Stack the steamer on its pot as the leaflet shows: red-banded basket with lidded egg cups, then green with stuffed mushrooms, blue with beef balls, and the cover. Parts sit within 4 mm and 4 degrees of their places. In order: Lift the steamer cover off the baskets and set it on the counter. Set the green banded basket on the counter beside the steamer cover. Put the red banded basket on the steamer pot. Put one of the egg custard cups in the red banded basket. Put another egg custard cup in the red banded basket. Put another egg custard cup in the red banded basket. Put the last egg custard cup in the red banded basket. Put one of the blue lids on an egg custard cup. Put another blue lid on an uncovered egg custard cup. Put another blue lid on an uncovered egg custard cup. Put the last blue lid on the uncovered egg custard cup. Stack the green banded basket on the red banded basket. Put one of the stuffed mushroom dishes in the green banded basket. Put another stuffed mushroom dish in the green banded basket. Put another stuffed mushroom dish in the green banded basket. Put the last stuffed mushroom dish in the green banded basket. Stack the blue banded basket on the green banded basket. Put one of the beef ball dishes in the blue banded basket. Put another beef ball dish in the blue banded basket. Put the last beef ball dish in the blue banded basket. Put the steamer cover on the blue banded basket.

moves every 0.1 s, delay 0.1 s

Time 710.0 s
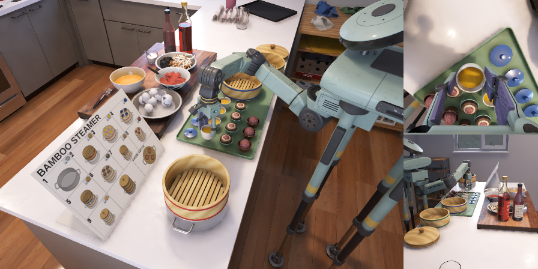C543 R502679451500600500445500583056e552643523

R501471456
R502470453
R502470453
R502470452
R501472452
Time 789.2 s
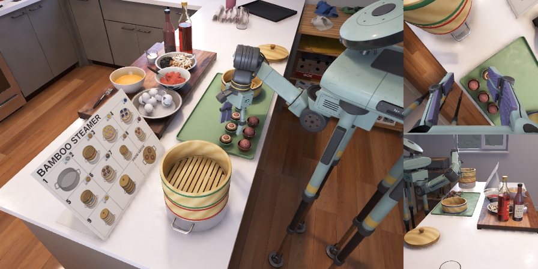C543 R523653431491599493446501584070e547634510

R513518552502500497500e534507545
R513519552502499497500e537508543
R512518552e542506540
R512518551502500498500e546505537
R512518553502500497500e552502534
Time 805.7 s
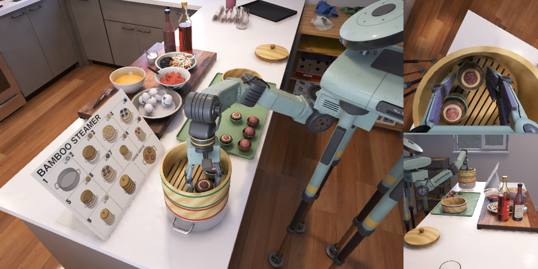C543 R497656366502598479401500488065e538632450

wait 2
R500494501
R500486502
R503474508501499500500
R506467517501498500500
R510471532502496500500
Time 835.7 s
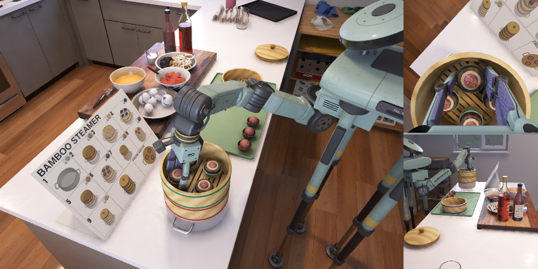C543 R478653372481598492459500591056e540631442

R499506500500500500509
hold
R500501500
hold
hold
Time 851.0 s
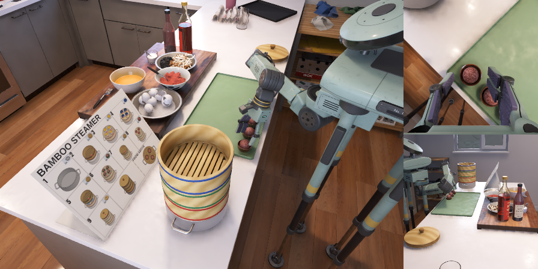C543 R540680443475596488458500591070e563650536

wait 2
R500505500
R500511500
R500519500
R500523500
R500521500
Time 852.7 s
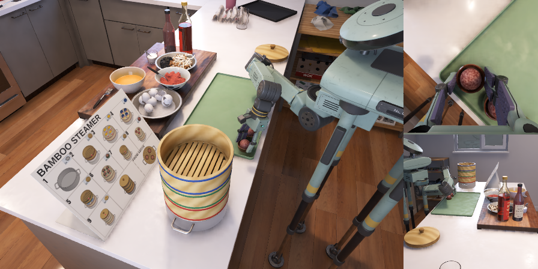C543 R540691443475596488459500591056e563655537

R500485500e498495497
R500491500
hold
hold
hold
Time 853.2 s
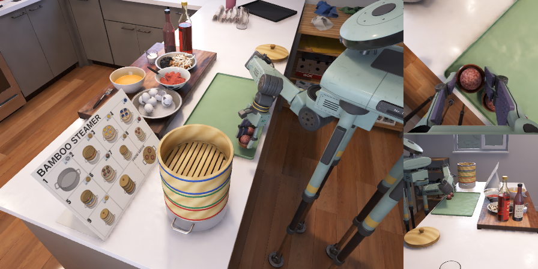C543 R540685443475596488459500591056e562653536

R497495497
R494488493
R490476485
R486467479
R482458474
R480456473e484471467
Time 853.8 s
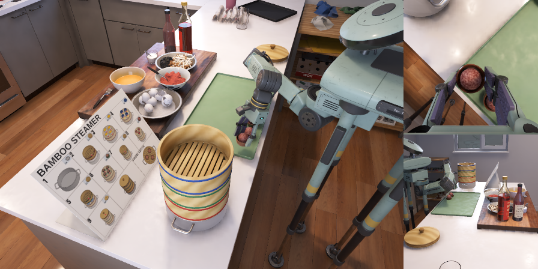C543 R536676438475596489459500591056e558645530

R480454472e485472465
R480455472500500501500e488472464
R479453471
R480455472
R480454472
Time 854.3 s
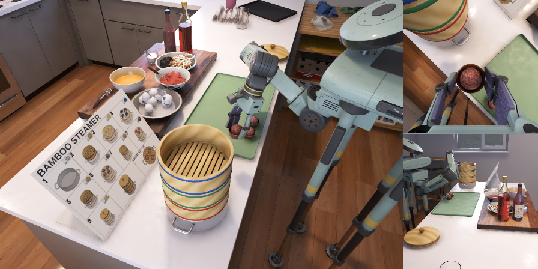C543 R526653424475596489459500591056e551630512

R480455472
R478454471499500501500e494482457
R478456470497500502500e488492454
R476461467494500503500e487499456
R474468464492500503500e489501458
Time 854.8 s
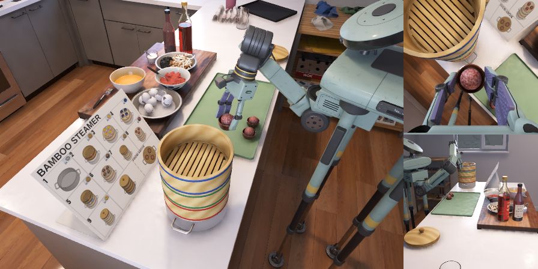C543 R515629409475596487458501591056e548619491

R472481462494500503500e491502458
R471494461e493503456
R469502457e495504449
R467505455501500501500e500504441
R466509455503500501500e506504436
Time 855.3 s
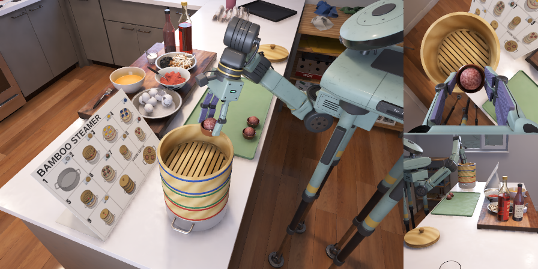C543 R500620390473594480458507591056e543620466

R468512457503500501500e513504433
R473522462504500501500e512509441
R478533469504501501500e507513455
R485536480504501500500e498517480
R491532490e490516498
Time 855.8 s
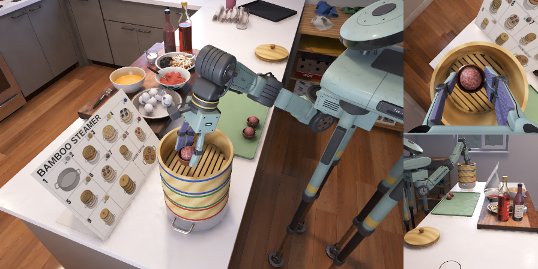C543 R486629370474596486458502591056e548623435

R496522497501500500500
R499515500501500500510
R500507500
hold
hold
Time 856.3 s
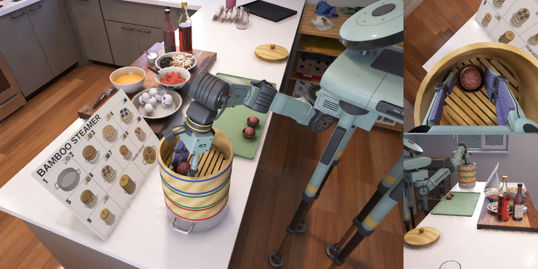C543 R483639367474596489459499591061e544628436

R500501500
hold
hold
hold
R500493501
R501485502499499500500
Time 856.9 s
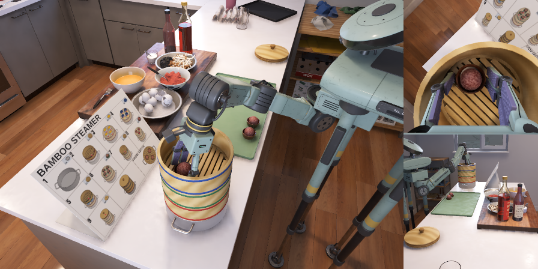C543 R483640367474596489459499591066e544629436

R505472507499496500500
R509465515499492501500
R513469523499488502500
R515480528499487502500
R514490526500488501500
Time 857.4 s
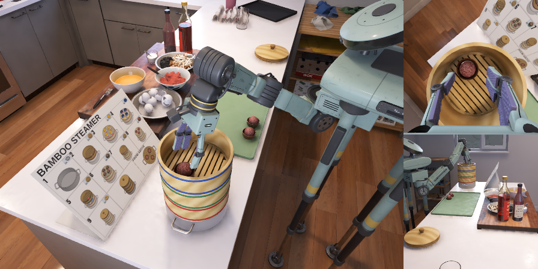C543 R487627372474596485450500586066e547622439

R512496520500491500504
R513498521500489500500
R516499528499486500500
R520498536498483501500e488511549
R523499540498482501500e489515550
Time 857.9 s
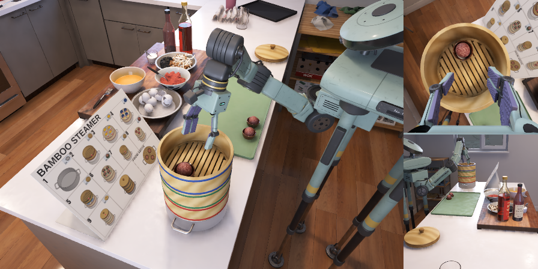C543 R494624385476595479432499574070e541623460

R524504541498481501500
R524509542498480500500
R523516542498479500500e499521555
R524522542498479500500e506519560
R525527542498479500500e510521560
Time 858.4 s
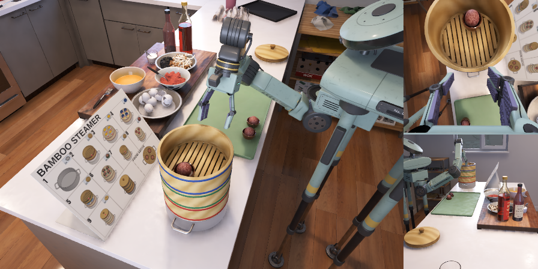C543 R506626405482593468412499547070e538632487

R525529542498479499500e516521559
R524530542498480499500e522519558
R525530543497480499500e525520555
R525529543497479499500e529519552
R525529542497479498500e531520547
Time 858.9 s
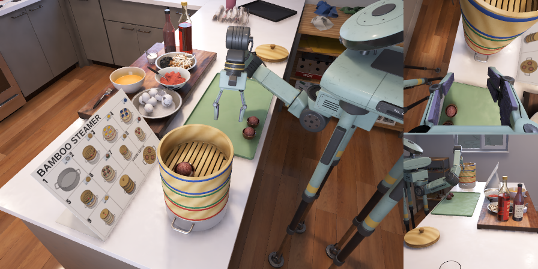C543 R519641427493591459401499513070e548643517

R525530542498479498500e532522543
R525531543498479498500e533524539
R525530543497479498500e533523534
R525529542497480498500e535522531
R525530542498480498500e536520528
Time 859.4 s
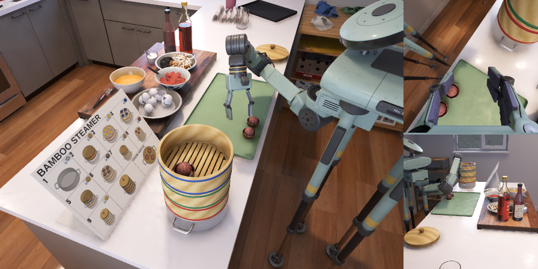C543 R533656448510589455403499477070e565654538

R524530543498480498500e540513525
R524530543498479498500e545504523
R524528542498480498500e546498519
R524527540499481498500e545493515
R521524536499483498500e539490510
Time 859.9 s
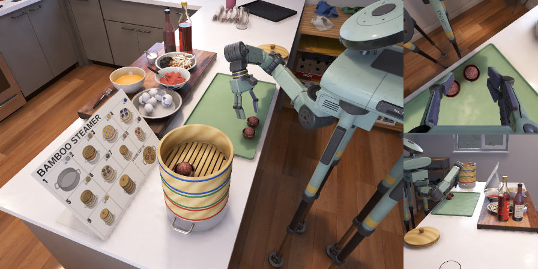C543 R546671469528586458417499445070e587660551

R514517524499488499500e527489505
R508510514500493499500e515491502
R504505507501496499500e508491500
R502502504e505491499
R501501502500499500500e507489499
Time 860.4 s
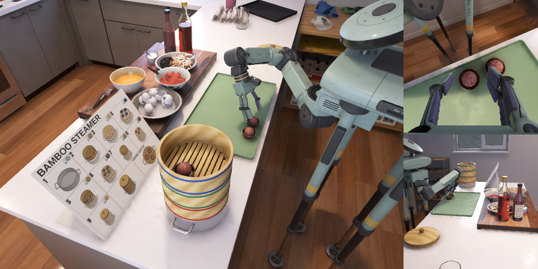C543 R553679481537585462429500430070e600656554

Re507489499
R500500501
hold
R500500500
hold
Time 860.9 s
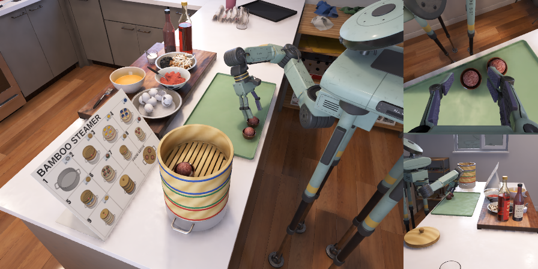C543 R553679482538585463429500429070e602652553

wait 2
R500505499
R500510499
R501519499
R501524500
R500522500e503510503
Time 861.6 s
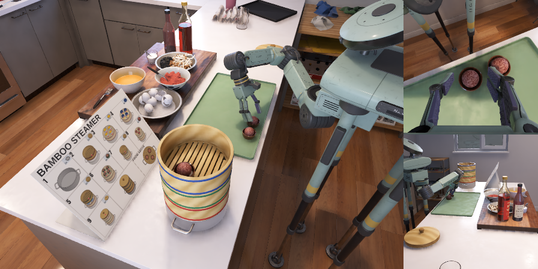C543 R553683481538585463429500429070e602654554

R499515500500500500480
R500508500
hold
R500501500
hold
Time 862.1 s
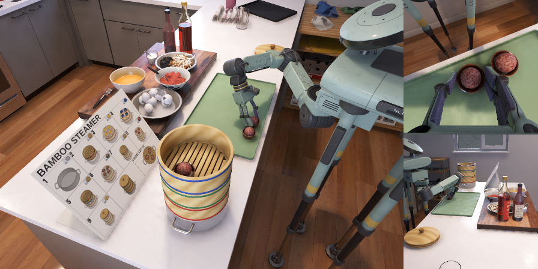C543 R553691481538585463429500429058e602658555

hold
R500499500500500500492
R500495500
R500490500
R500487500
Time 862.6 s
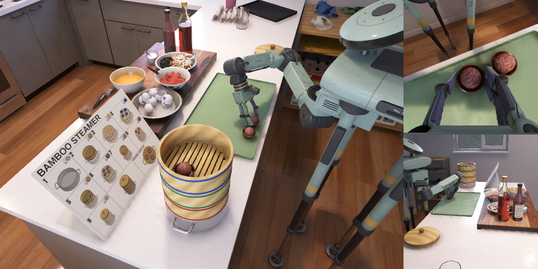C543 R553689481538585463429500429057e602657555

R500487500
R500491500
hold
hold
hold
R497496495
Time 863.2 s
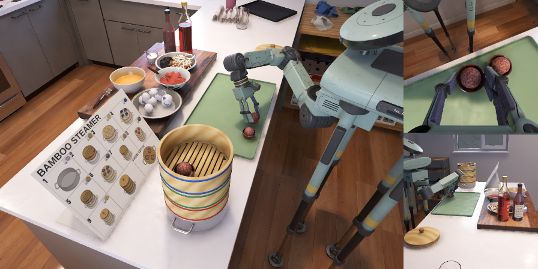C543 R553685481538585463430500429057e602655554

R494490488
R490482478e480481491
R486474469
R482468462
R480466458
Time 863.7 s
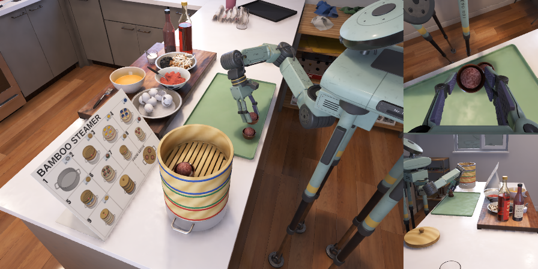C543 R548677471538585463430501429057e594649551

R480465457e464471474
R481465457e465474472
R481466458e460487471
R480465457e456492467
R480466458e457496465
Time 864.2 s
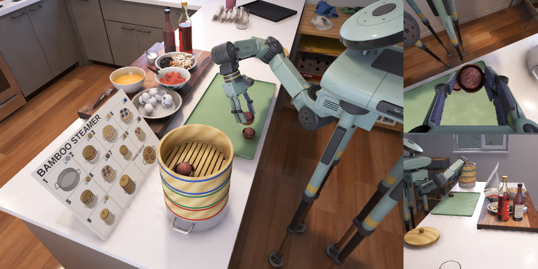C543 R538659449538585463430501429057e573636537

R480465457e462490461
R480466457e464491457
R480465457e466490453
R480465457e471489451
R480464457500500501500e472491446
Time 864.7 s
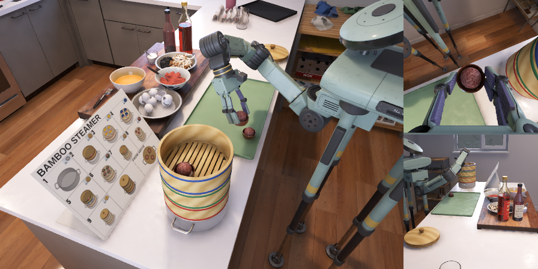C543 R527640428538585463430501429057e553632516

R480465457e478489443
R480466456499500501500
R480471456497500503500
R478475453495500504500
R476486450495501505500
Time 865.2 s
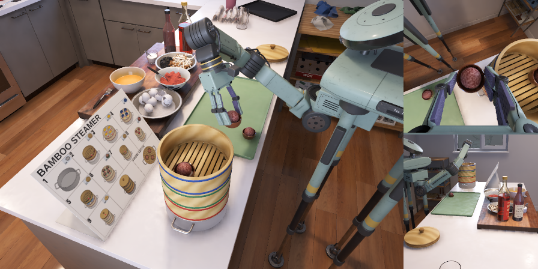C543 R516623405537585462430498428057e542625486

R475495447495500505500
R476504450496500505500
R479511457
R483523468502501500500
R489534480505501497500
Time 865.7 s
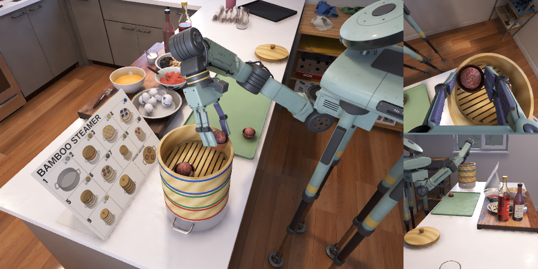C543 R506622383532584457431490428057e541623457

R493536492506501495500
R497531498504500495500
R499521500
R500513500501500499510
R500505501501500500508
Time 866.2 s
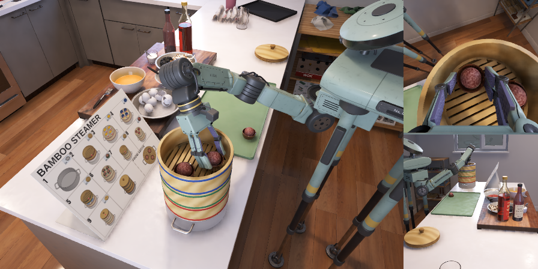C543 R503638377538585463430500428057e538631453

hold
hold
hold
hold
R500493500
R500485500499500501500
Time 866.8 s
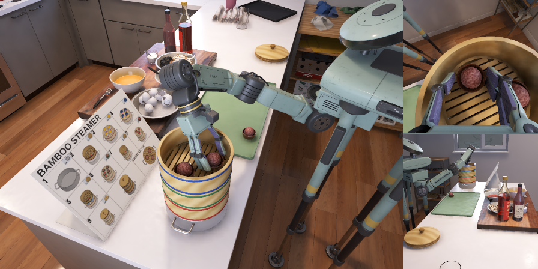C543 R503639377538585463430500428065e537631453

R501472500496500504500
R502463502494500507500
R506463512495501507500
R512472523498503506505
R518486537503505504500
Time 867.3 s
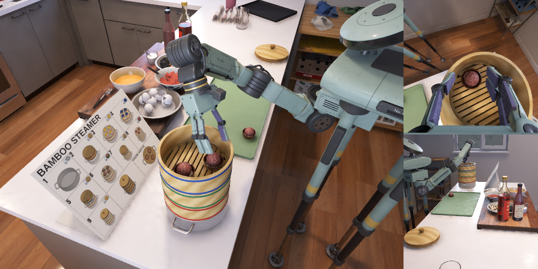C543 R504623380530585457430490429065e541624453

R523495547507506502500
R526502552509506501500
R526507552510505502500e507500555
R524519549509505502500e501513551
R522530545508504503500e501520552
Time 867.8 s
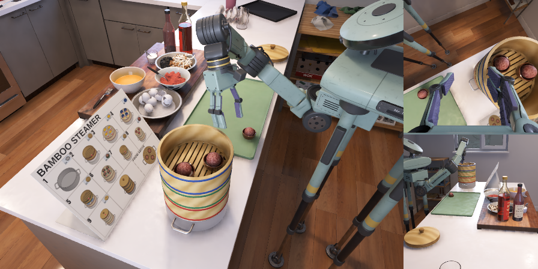C543 R517623404521592466424494436070e544620482

R520538543507504503500e505520552
R520539541506504503500
R520540540505504504500
R519540539505503504500
R519539539505503504500
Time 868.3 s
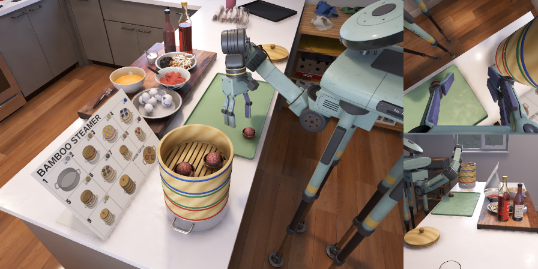C543 R528642425511596474419494442070e549630509

R520540540505503503500e528514545
R520539539505504503500
R519540539505504504500
R519539539505503504500
R519539540505503504500
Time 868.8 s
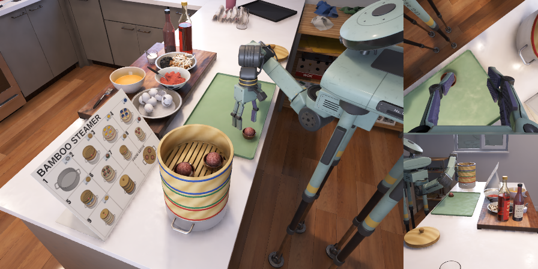C543 R538663445502598482416492446070e563639531

R519537537505503503500e534520531
R517533532504503503500e536514526
R512523523503502502500e528509518
R506513514502501501500
R503506506501501500500
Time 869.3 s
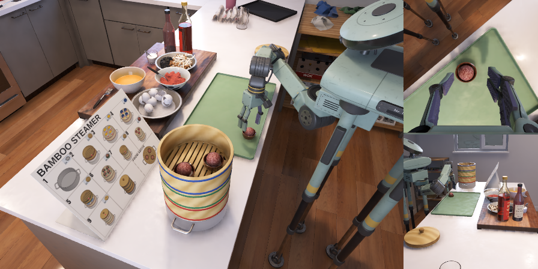C543 R546679460496599488414491450070e580649546

R502503503501501500500
R501501502
R500501501
hold
hold
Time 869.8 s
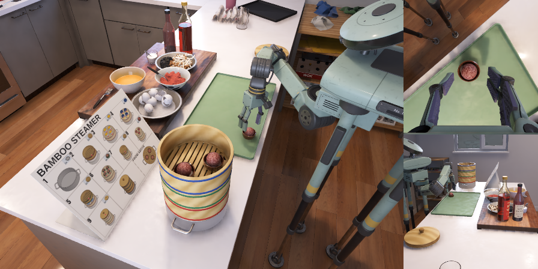C543 R547680462496599490413491451070e582650547

hold
R500505500
R500511500
R500519500
R500523500
R501521501
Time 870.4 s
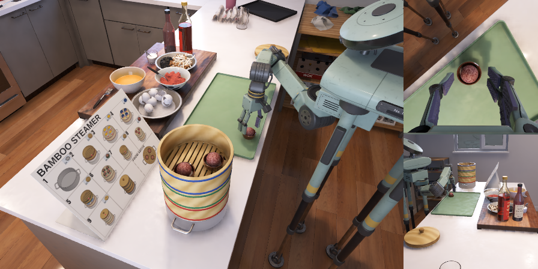C543 R547686462496599490413491451070e582652547

R501515501500499500480
R500508500
R500504499500500500500
R500501500
hold
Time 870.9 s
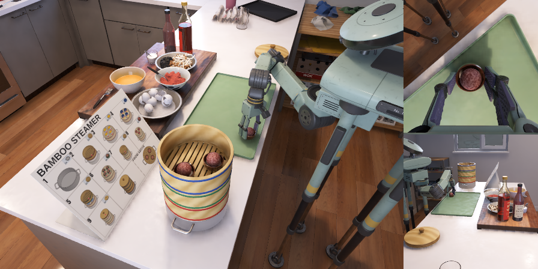C543 R547691462496599490414491450057e582656549

hold
R500499500500500500492
R500495500
R500489500
R500486500
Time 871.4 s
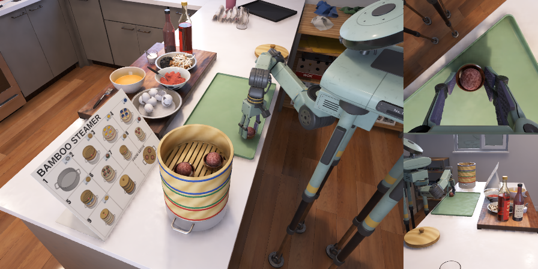C543 R547690462496599490414491450057e582655549

R500487500
R500492500
hold
hold
hold
R497495496
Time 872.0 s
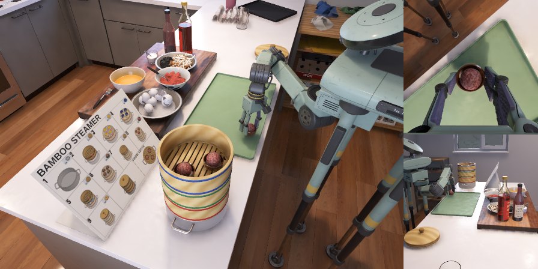C543 R547686462496599490414491450057e582653548

R493489492
R486480484
R481471477
R477464471
R475462469
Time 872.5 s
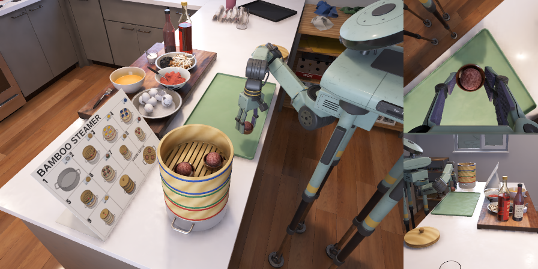C543 R541676455497599490414492450057e575646542

R474461468
R474460468
R474460468
R474460468
R474461469
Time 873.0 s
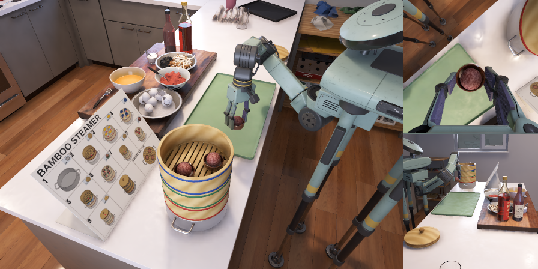C543 R527656438497599490414492450057e561630524

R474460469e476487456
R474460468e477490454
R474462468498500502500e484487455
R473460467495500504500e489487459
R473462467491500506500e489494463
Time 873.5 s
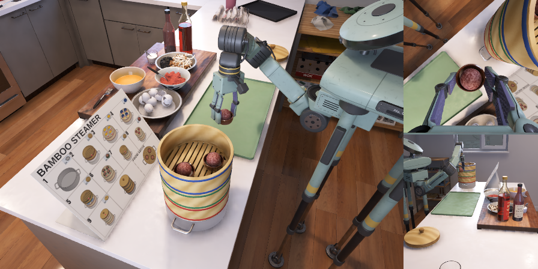C543 R513635422496599488414491450057e551621501

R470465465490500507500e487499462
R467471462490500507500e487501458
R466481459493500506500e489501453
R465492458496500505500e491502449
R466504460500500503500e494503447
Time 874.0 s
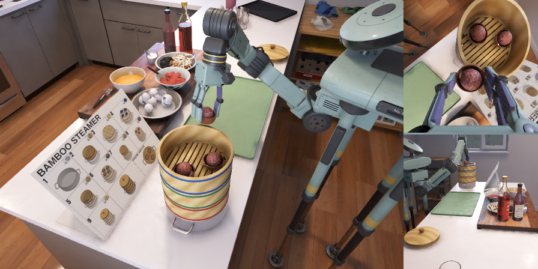C543 R497620403487596474415476452056e544620479

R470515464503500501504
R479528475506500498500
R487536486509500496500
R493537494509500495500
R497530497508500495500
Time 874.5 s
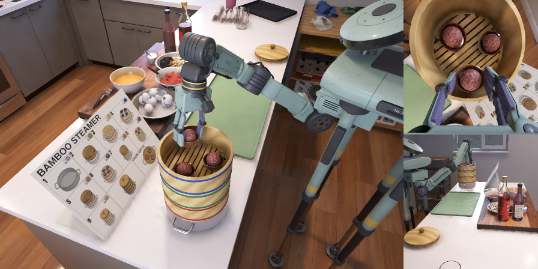C543 R486630390490598481415482451056e542623456

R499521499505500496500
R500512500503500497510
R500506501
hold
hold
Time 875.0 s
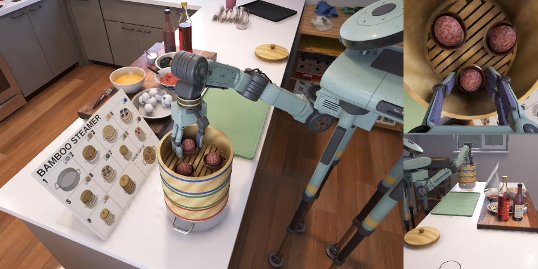C543 R485640390496599490414492450065e540627452

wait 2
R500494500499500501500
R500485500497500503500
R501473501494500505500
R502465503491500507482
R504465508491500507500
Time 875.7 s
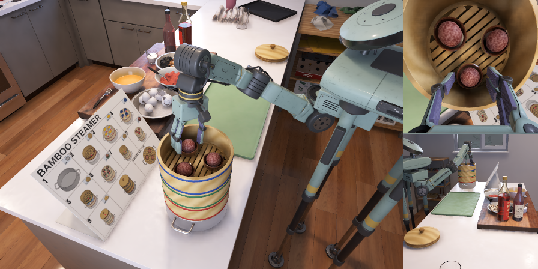C543 R486634390492599486415486450066e541624453

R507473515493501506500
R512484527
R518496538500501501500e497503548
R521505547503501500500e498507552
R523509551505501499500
